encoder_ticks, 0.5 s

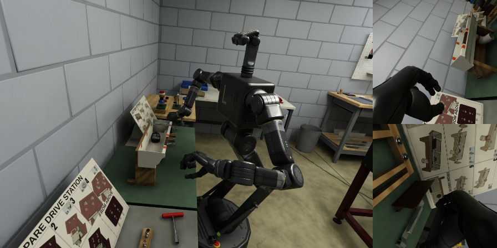R joints 54 86 -115 112 -6 -66 85, 245 -576 73, -16 -63 -76, 97 -25 0, 57, tips 15 -2 125, 15 96 126, 6 44 74, -10 41 65, -22 39 59. L joints -3 45 28 102 110 -73 -90, 417 378 302, 64 -30 -71, -15 85 -50, 22, tips 15 -28 125, 24 -65 126, 6 -65 126, -10 -40 66, -22 -39 59. Torso joints 351. Base. Camera 637 971 772, -30 -87 -40, -95 28 9
2660,3028,743,3318,1982,1294,3019,57,15,-2,125,15,96,126,6,44,74,-10,41,65,-22,39,59,2009,2557,2367,3203,3295,1218,1026,22,15,-28,125,24,-65,126,6,-65,126,-10,-40,66,-22,-39,59,351,0,0,2048

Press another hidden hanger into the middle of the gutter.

2647,3006,739,3281,1978,1313,3041,57,15,-2,125,15,96,126,6,44,74,-10,41,66,-22,39,59,2009,2558,2367,3203,3295,1219,1027,22,15,-28,125,24,-66,125,6,-65,126,-10,-40,65,-21,-39,59,351,0,0,2048
